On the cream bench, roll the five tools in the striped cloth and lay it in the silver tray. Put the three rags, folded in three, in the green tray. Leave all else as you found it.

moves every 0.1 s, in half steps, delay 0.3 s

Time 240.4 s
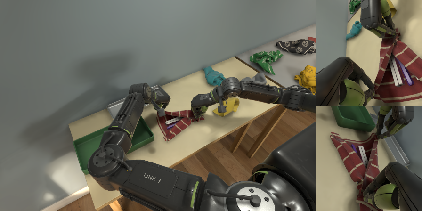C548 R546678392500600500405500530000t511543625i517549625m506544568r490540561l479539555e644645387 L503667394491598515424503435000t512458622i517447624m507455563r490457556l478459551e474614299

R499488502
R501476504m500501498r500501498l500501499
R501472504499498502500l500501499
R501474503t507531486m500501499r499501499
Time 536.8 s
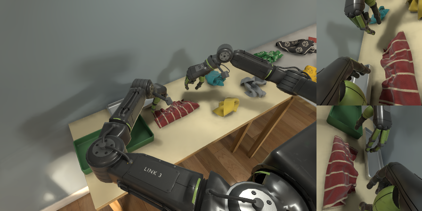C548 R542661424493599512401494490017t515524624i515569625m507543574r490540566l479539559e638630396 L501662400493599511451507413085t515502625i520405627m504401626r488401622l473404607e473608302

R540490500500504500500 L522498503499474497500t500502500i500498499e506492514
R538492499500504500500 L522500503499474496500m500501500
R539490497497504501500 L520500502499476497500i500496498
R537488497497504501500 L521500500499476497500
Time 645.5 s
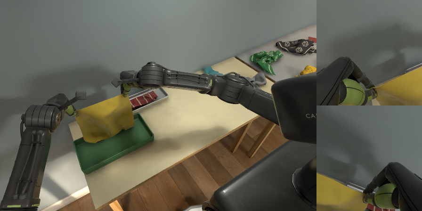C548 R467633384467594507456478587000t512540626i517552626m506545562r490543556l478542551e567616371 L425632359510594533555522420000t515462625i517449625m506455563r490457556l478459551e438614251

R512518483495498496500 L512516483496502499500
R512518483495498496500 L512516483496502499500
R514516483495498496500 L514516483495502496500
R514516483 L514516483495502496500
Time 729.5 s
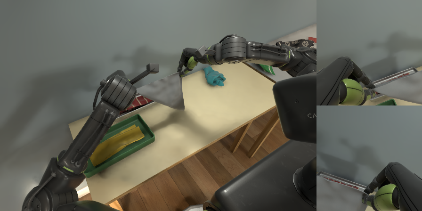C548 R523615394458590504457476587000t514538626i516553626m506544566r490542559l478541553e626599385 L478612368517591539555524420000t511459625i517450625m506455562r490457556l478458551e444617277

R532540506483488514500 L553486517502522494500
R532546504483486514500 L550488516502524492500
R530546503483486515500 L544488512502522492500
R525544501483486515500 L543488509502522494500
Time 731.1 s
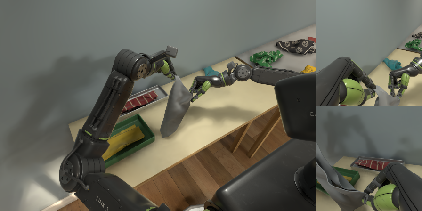C548 R536647391441559444430498571000t514538626i516553626m506544566r490542559l478541553e652617372 L515604379551585517495522403000t511459625i519450625m506455562r490457556l478458551e455618297

R495504490497496501500 L507496498
L503498497500502500500
hold
hold
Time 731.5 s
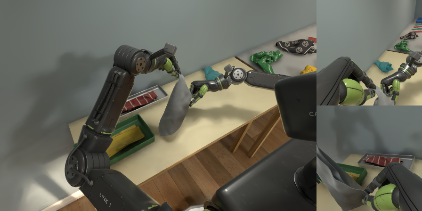C548 R534650388444553437425500567000t514538626i516553626m506544566r490542559l478541553e649622372 L518604380554584511485523404000t511459625i519450625m506455562r490457556l478458551e457617300

R499498497
hold
hold
L499498497
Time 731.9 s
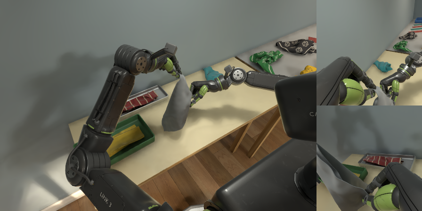C548 R534650388443553437425500567000t514538626i516553626m506544566r490542559l478541553e649623372 L519604380553584511484523404000t511459625i519450625m506455562r490457556l478458551e458617301

hold
hold
hold
hold
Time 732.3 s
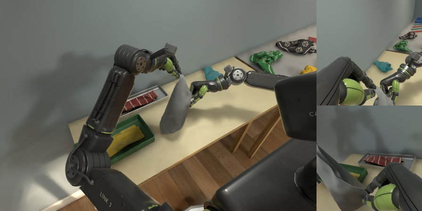C548 R533651388443553437425500567000t514538626i516553626m506544566r490542559l478541553e649623372 L519604380553584511484523404000t511459625i519450625m506455562r490457556l478458551e458617301

hold
hold
hold
hold
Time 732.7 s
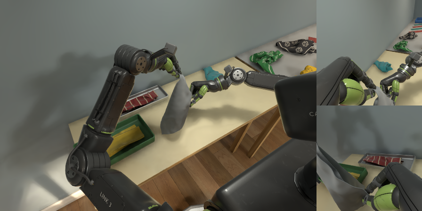C548 R533651388443553437425500567000t514538626i516553626m506544566r490542559l478541553e649623372 L518604380553584511484523404000t511459625i519450625m506455562r490457556l478458551e458617301

hold
hold
hold
hold
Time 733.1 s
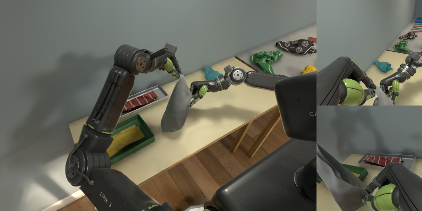C548 R533651388443553437425500567000t514538626i516553626m506544566r490542559l478541553e649623372 L518604380553584511484523404000t511459625i519450625m506455562r490457556l478458551e458617301

hold
hold
hold
hold
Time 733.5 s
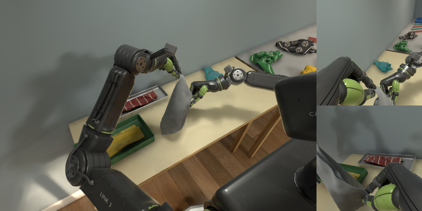C548 R533651388443553437425500567000t514538626i516553626m506544566r490542559l478541553e649623372 L518604380553584511484523404000t511459625i519450625m506455562r490457556l478458551e458617301

hold
hold
hold
hold
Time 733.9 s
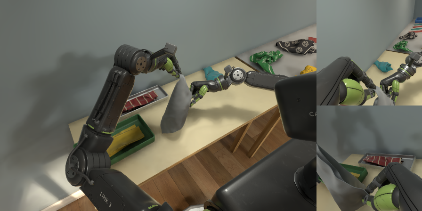C548 R533651388443553437425500567000t514538626i516553626m506544566r490542559l478541553e649623372 L518604380553584511484523404000t511459625i519450625m506455562r490457556l478458551e458617301

hold
hold
hold
hold
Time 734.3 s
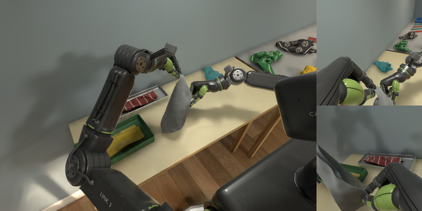C548 R533651388443553437425500567000t514538626i516553626m506544566r490542559l478541553e649623372 L518604380553584511484523404000t511459625i519450625m506455562r490457556l478458551e458617301

hold
hold
hold
hold
hold
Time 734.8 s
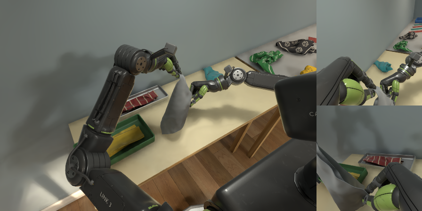C548 R533651388443553437425500567000t514538626i516553626m506544566r490542559l478541553e649623372 L518604380553584511484523404000t511459625i519450625m506455562r490457556l478458551e458617301

hold
hold
hold
hold
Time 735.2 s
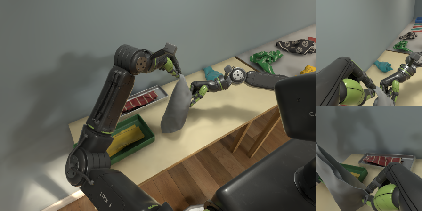C548 R533651388443553437425500567000t514538626i516553626m506544566r490542559l478541553e649623372 L518604380553584511484523404000t511459625i519450625m506455562r490457556l478458551e458617301

hold
hold
hold
hold
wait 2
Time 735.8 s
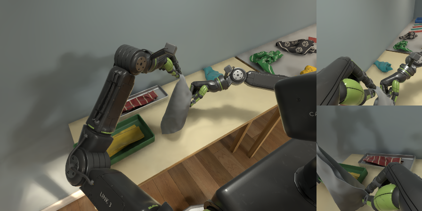C548 R533651388443553437425500567000t514538626i516553626m506544566r490542559l478541553e649623372 L518604380553584511484523404000t511459625i519450625m506455562r490457556l478458551e458617301

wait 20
Rt502508498i501493498m500500501r500499501
Rt502498499i500503500m500499504r500498503l500500502
Rt502489499i499514500m500499507r500500504l501498505
Rt501487499i498516500m500500507r500500504
Rt500488499i499515498r500501503l500499504
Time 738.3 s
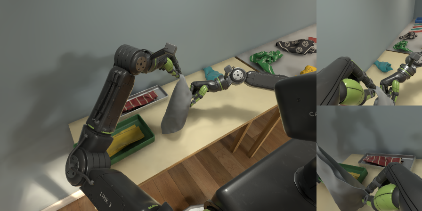C548 R533651388443553437425500567000t514538626i516553626m506544566r490542559l478541553e649623372 L518604380553584511484523404000t511459625i519450625m506455562r490457556l478458551e458617301

Rt500494500i500507499m500500502r500500502l500500502
Rt500498500
Rr500499501
hold
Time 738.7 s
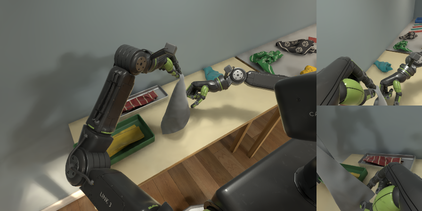C548 R533651388443553437425500567014t515526624i515567626m506544574r490541564l479539558e649623372 L518604380553584511484523404000t511459625i519450625m506455562r490457556l478458551e458617301

Rr500499501
hold
hold
hold
